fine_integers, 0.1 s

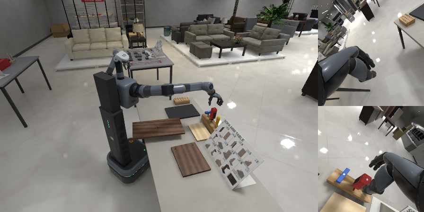R 486 -725 994, 0 1 -100, 79 -61 0, 64, tips 17 6 123, 27 87 125, 6 87 124, -16 88 121. L 462 405 1070, -1 0 -100, -90 43 1, 11, tips 17 -33 124, 25 -60 125, 6 -61 125, -14 -60 121. Base. Camera -775 -1128 1799, 64 53 -56, 63 -77 -1
48645,-72474,99387,-28163,-13806,-94,6439,1703,630,12312,2723,8699,12455,560,8739,12441,-1623,8767,12127,46243,40496,106983,16778,-26444,-54,1092,1684,-3321,12358,2471,-6041,12472,560,-6085,12506,-1378,-6045,12081,0,0,0

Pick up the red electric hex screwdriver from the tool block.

48554,-72935,99030,-28248,-13981,21,6458,1711,615,12311,2721,8717,12455,560,8756,12444,-1625,8783,12128,46260,40505,106970,16777,-26442,-57,1081,1715,-3324,12336,2460,-6057,12482,560,-6070,12499,-1405,-6039,12084,5,0,2
